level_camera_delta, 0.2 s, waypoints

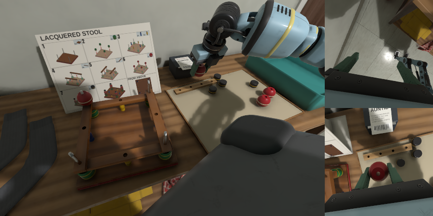R 146 329 511, -11 95 29, 93 -1 38, 47. L -536 313 -287, 0 100 0, 78 0 63, 110. Base. Head -39 47. Camera 469, 0 73 68, 100 0 0

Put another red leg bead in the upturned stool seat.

R454488475499498500490 L500500500500500500500 B500500500 E500500
